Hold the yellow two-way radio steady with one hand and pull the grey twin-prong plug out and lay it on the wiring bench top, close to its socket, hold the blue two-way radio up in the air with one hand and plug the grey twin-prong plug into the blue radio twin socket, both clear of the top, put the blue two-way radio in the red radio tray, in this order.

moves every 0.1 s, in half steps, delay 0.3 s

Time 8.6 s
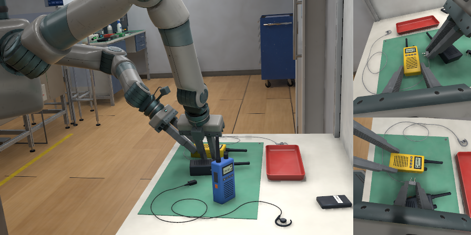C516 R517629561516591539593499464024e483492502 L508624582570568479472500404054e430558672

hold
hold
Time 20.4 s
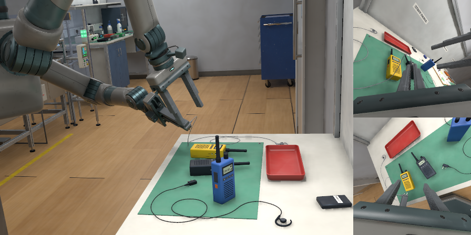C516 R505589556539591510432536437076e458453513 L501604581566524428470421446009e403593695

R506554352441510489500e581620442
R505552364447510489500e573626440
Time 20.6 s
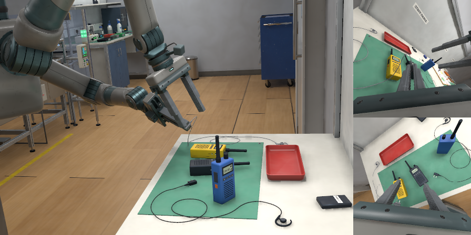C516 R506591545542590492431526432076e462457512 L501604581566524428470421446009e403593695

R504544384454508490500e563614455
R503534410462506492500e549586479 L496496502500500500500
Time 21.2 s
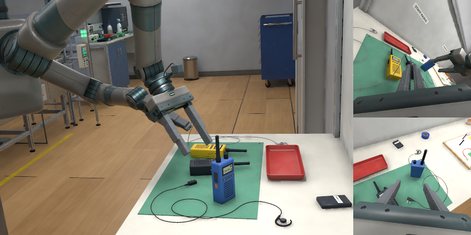C516 R508602515546576454428502431076e476480501 L501604581566524429470421446009e403593695

R498498498498500500500 L498498500
hold
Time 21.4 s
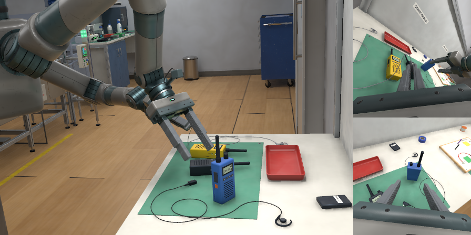C516 R508603513547574451427501431076e477481502 L501604581566524429470421446009e403593695

hold
R506512492
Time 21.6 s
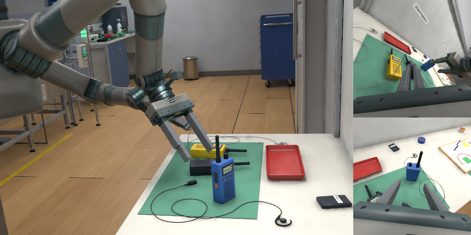C516 R508604513547573451427501432076e477481502 L501604581566524429470421446009e403593695

R517526481
R530544470
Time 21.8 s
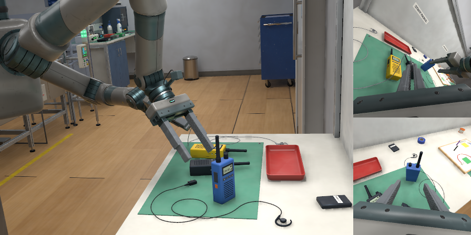C516 R508604512547573450427500431076e477481502 L501604581566524428470421446009e403593695

R538554462
R538558458
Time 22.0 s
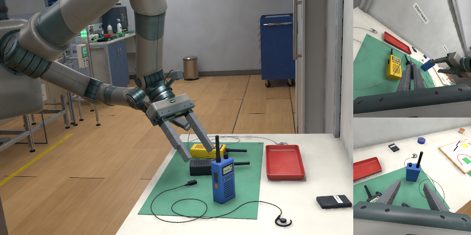C516 R509605512547573450427500432076e478483502 L501604581566524428470421446009e403593695

R538558458
R536558460
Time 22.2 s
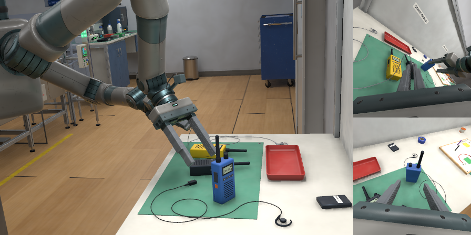C516 R511608510547573450427500432076e479486500 L501604581566524429470421446009e403593695

R534556460
R530550464
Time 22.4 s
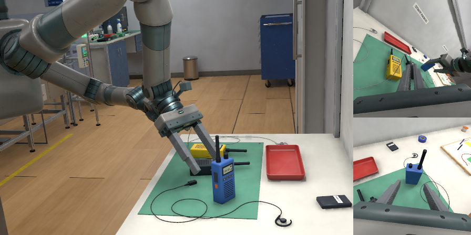C516 R515613506547573450427500432076e480490498 L501604581566524429470421446009e403593695

R526542469
R517526481
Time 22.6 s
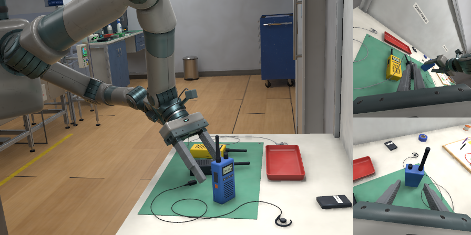C516 R518618503547573450427500432076e481494497 L501604581566524429470421446009e403593695

R507512490
hold
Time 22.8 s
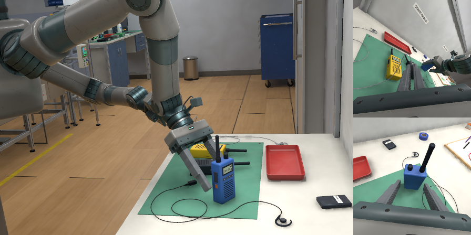C516 R520622500547573450427500432076e482497496 L501604581566524429470421446009e403593695

R498498500500500500460
R498498500500500500460
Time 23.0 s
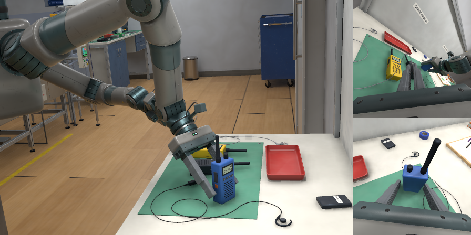C516 R522625498547573450427500432076e482499495 L501604581566524429470421446009e403593695

R498498500500500500460
R498498500500500500490
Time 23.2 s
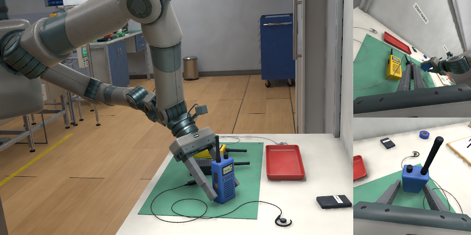C516 R522625498547573450427500432076e482499495 L501604581566524428470421446009e403593695

R498498500500500500490
R498498500500500500490
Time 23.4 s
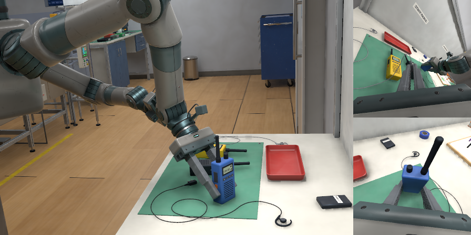C516 R522625498547573450427500432055e482499495 L501604581566524429470421446009e403593695

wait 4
R498476502 L500494500496498506500
R500452506500498500500 L502490500489496513500
R503418520502488498500 L506482500481494525500
R504400540504476496500 L508476500474492535500
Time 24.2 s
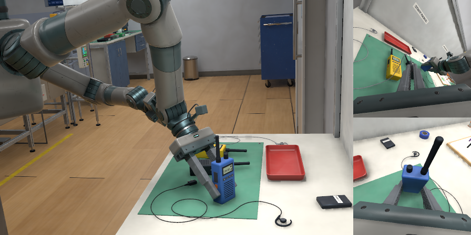C516 R522625498546573450427500432055e482499495 L501604581566524429471421446009e403593695

R510408571506460492500 L512472501466490544500
R515430597509444490500 L516468501461490552500
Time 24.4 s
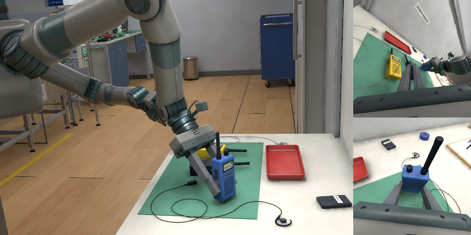C516 R523620499547574452428500430055e480494495 L502604581565525428476417450009e404593695

R520452617511432489500 L518466501457488558500
R521464629511424487500 L520464499457488558500
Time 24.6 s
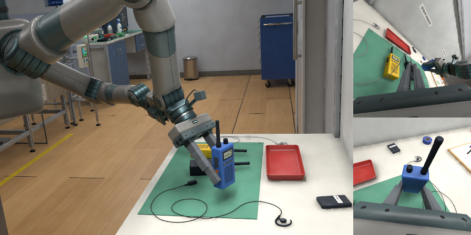C516 R523612503553574458435503424055e476487493 L503602581564526428486411456009e405592694

R519466639513422487500 L518464499457488560500
R516466643513420487500 L518462499455488558500
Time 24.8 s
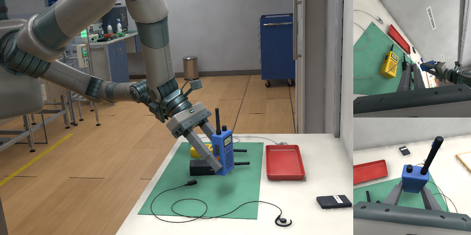C516 R525608512561573469449506414055e473485492 L505599581563527427502406467009e406590694

R514466645513418487500 L516462501455488558500
R510466645513418487500 L516462501455486558500
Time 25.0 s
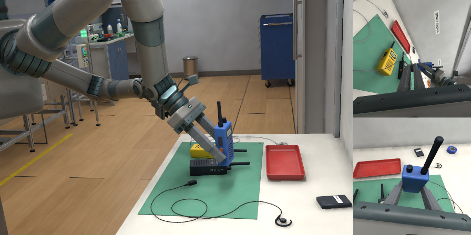C516 R527606522568572485468510406055e471485489 L507597581561528426518404478009e408589693

R509468639515420487500 L516462499455486558500e517490479
R507468631515424487500 L518462499455486558500e517492479
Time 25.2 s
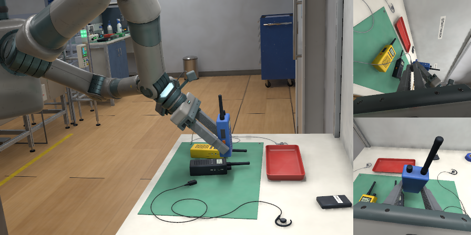C516 R528603534572570502490514402055e470485486 L508594581559528424534406491009e409588692

R504472614513434489500 L518462499455488558500e517492477
R503476596511444491500 L518462499455488560500e515498473
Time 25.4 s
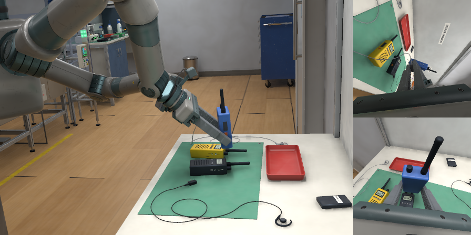C516 R529601545572567520512518402055e468487483 L510591581557528423549413504009e410588690

R500480572506458492500 L518460501455488560500
R499484552504470494500 L518462501455488558500
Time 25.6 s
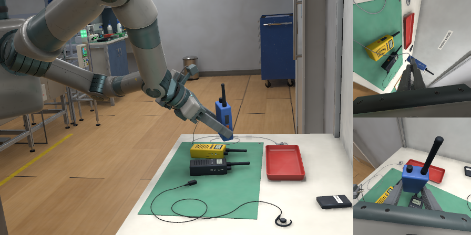C516 R530599554568564536531520407055e467490479 L511588581555528421561423516009e411587689

R498488530502482496500 L518462499457488556500
L518462499459488554500
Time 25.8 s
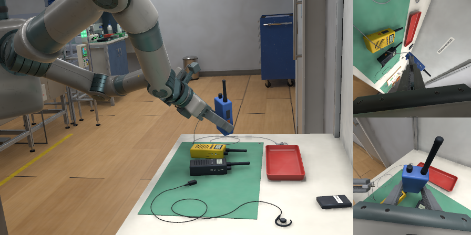C516 R530598561564561546543522412055e466492477 L513586581553527420572437527009e412587687

L516468497463488548500
L517474491470490540500
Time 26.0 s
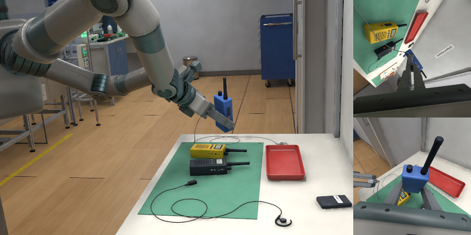C516 R530597564561560551549522415055e466493477 L515583581552525418580453536009e413587685

L519486479479494527500
L524496467487496515500
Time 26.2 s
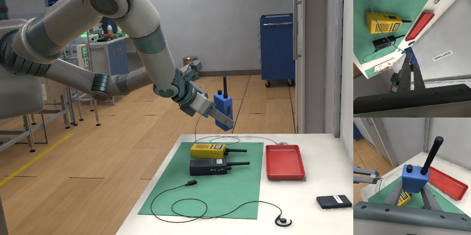C516 R530597565561560552550522416055e466494476 L517580581551524417585469543009e414587683

L524504457
L524506457
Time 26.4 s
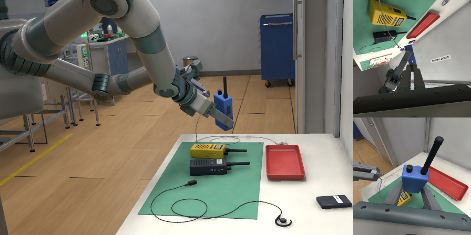C516 R530596565561560552550522416055e466494476 L518579579551522417586480547009e415586681

L516504469
hold
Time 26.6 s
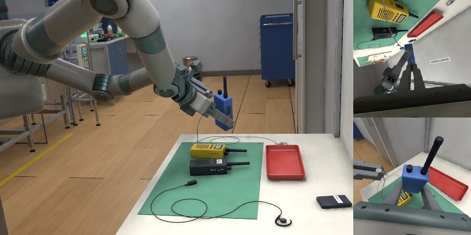C516 R530597565561560552550522416055e466494476 L520579576550522416586483548009e417586677

hold
hold
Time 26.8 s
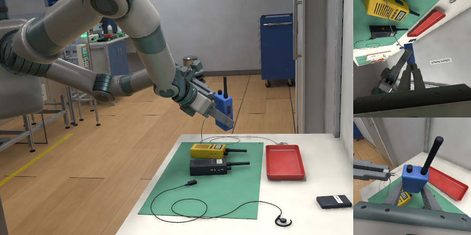C516 R530597565561560552550522416055e466494476 L522580573551522416586484548009e418585674

hold
hold
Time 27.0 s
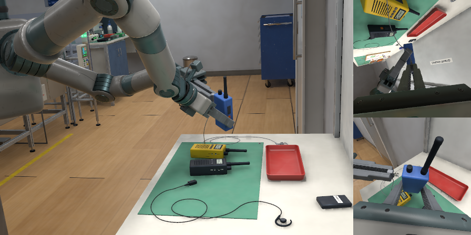C516 R530597565561560552550522416055e466494476 L523580572551522417586484548009e419585673

L496498500500500502500
hold
L496496500
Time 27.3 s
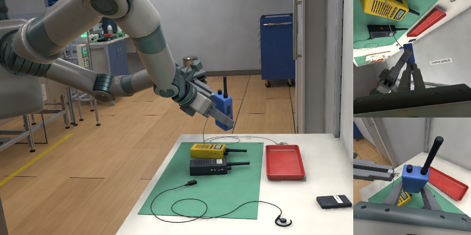C516 R530597565561560552550522416055e466494476 L523580572551522417586484548009e419585673

L498496498
L498496494
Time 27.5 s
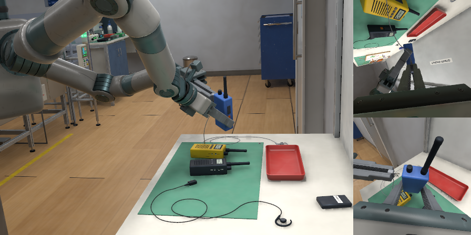C516 R530597565561560552550522416055e466494476 L523580572551522417586484548009e419585673

L501498490498498498500
L501498488
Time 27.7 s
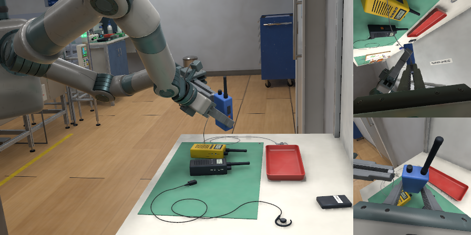C516 R530597565561560552550522416055e466494476 L523580572551522417586485548009e419585673

L501500488
L501500488
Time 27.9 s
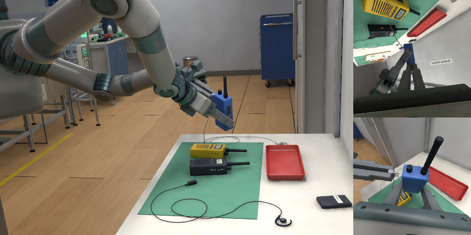C516 R530597565561560552550522416055e466494476 L523580572551522417586485548009e419585673

L503500488
L503500490
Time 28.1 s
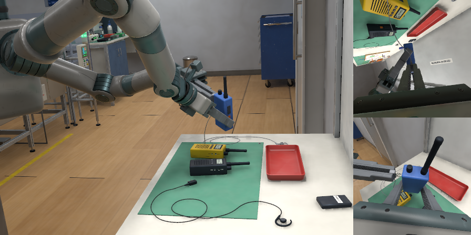C516 R530597565561560552550522416055e466494476 L524580571551521417586484549009e419585672

hold
hold
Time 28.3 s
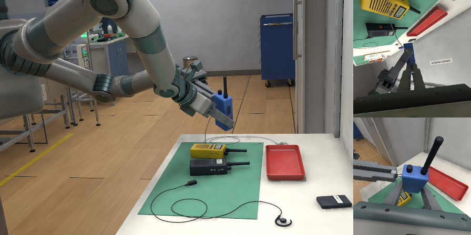C516 R530597565561560552550522416055e466494476 L524580570551521417586484549009e419585671

R496496502500498498500
hold
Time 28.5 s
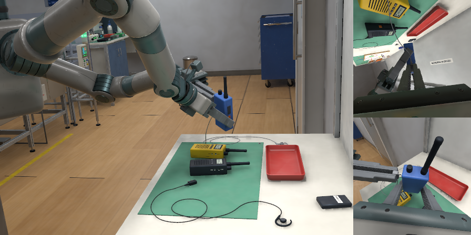C516 R531597565561560552550522416055e466494476 L524581569551521417586484549009e419585670

hold
L498496498
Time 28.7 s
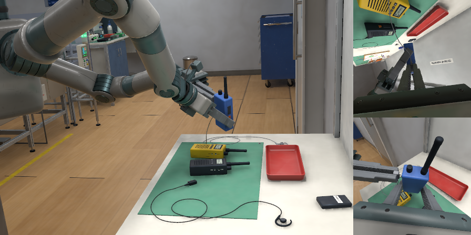C516 R531597565561560552550522416055e466494476 L524581569551521417586484549009e420585670

hold
L500498494502500502500
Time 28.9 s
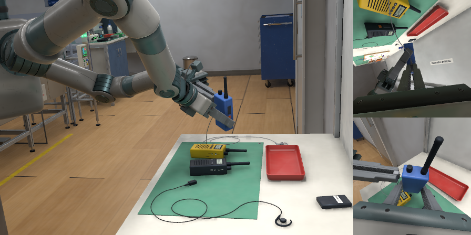C516 R531597565561560552550522416055e466494475 L524581569551521417586484549009e420585670

L503500490504500502500
L505500484506500504500
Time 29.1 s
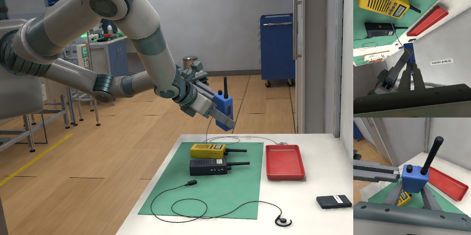C516 R531597565561560552550522416055e466495475 L524581569551521417586484549009e420585670

L507500482
L507502482504500502500
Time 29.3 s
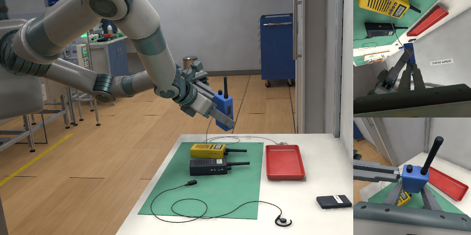C516 R531597565561560552550522416055e466495475 L525581568551522417586485549009e420584670

L507502482
L505500482498502500500
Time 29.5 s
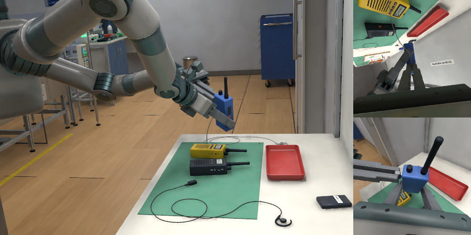C516 R531597564561560552550523416055e466495475 L525581568551524417586485549009e421583669

L505500484496502498500
L505500484494502496500
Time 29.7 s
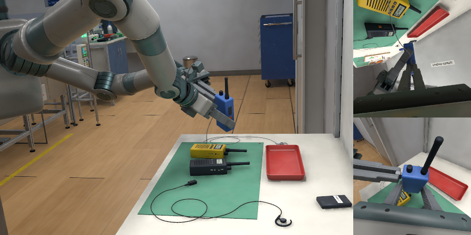C516 R531597564561560552549523416055e466495475 L526581567551525417586485548009e422582668

L503500486492500496500
hold
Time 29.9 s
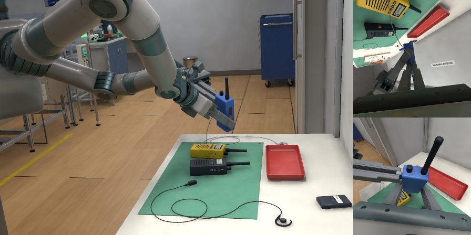C516 R531597564561560552549523416055e465495475 L526581566550524417587485548009e422583667

L501498490
L496496496
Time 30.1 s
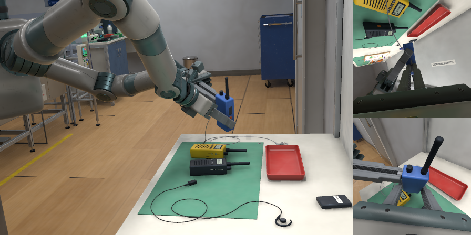C516 R531597564561560552549523416055e466495475 L527582566550522416587485548009e421583666

L492494502
L490494505500498500500
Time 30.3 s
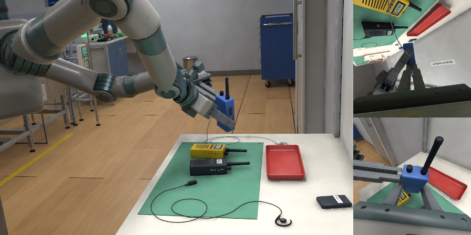C516 R532597564561560552549523416055e466495475 L527582566550521416586485548009e421584666

L489494509
L492494508
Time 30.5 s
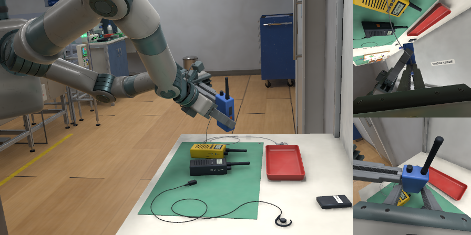C516 R531597564561560552549522416055e466494476 L526582566550521416586485548009e421584667

hold
hold
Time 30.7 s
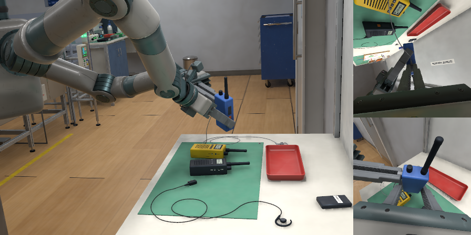C516 R531597565561560552550522416055e466494476 L526581567551521417586485549009e421584668

hold
hold
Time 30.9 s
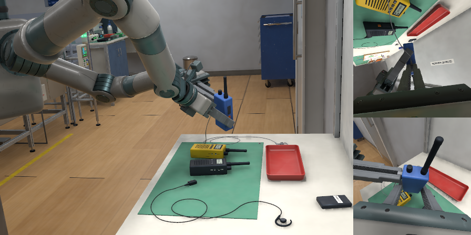C516 R530597565561560552551522417055e466494476 L525581567551521417586485549009e420585668

L496496502500500498515
L496496502500500500500
L496496500
L496498498
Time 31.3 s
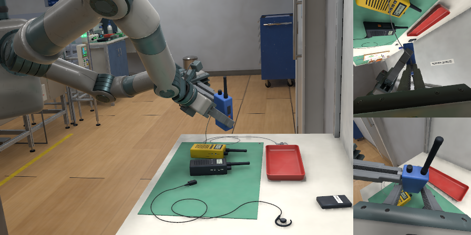C516 R530597565561560552551522417055e466494476 L525581567551521417586485549009e420585668

L494498500
L487494513
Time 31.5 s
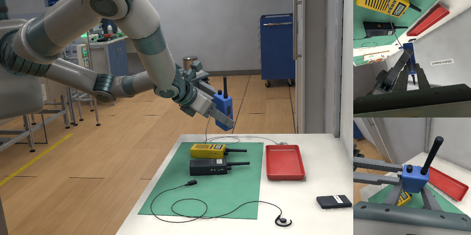C516 R530597565561560552551522417055e466494476 L525581567551521417586485549024e420584668

R500496500 L476490531
R517500491496504500500 L465484552
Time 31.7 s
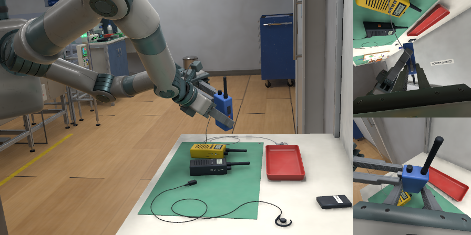C516 R530597565561560552551522417055e466494476 L525581567551522417586485549024e420584668

R539506478492506502500 L456482566
R570516458486512503500 L452478574
